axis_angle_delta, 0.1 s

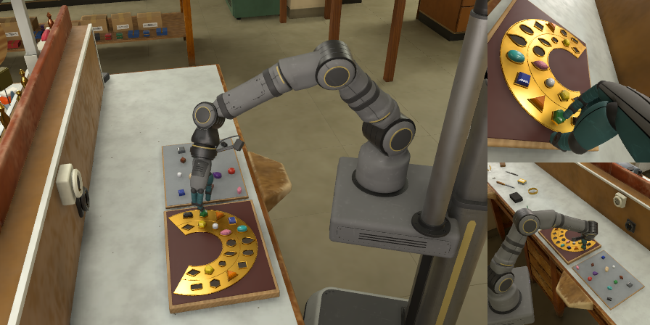R 484 228 41, -1 -9 -100, 13 99 -9, 15, tips 13 20 104, 13 57 105, 6 37 62. Base. Camera 155 1105 808, 20 -79 -57, -97 -23 -3

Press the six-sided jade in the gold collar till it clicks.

position: -0.1 -0.1 -1.1; rotation: -0.86 0.51 -0.04 0.6; gripper: 1.6; thumb: 0.0 0.0 0.0; index: 0.0 0.1 0.1; middle: 0.0 0.0 0.0
base: 0.0 0.0 0.0
